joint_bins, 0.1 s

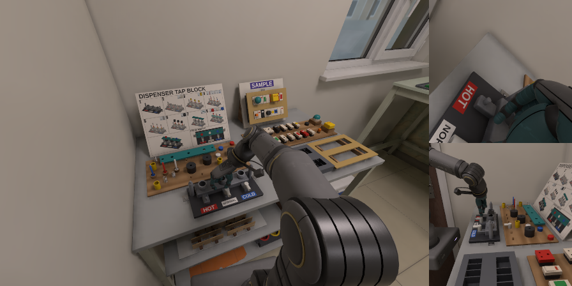R joints 9 -3 -1 115 37 77 -109, 366 51 66, 0 -1 -100, 4 100 -1, 15, tips 13 20 105, 13 58 105, 6 37 62. Torso joints 413. Camera 24 142 538, 77 -15 -62, -20 -98 0

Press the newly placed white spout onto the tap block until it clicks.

128 129 128 129 128 126 127 48 128 128 128 128 128 128 128 128 128 128
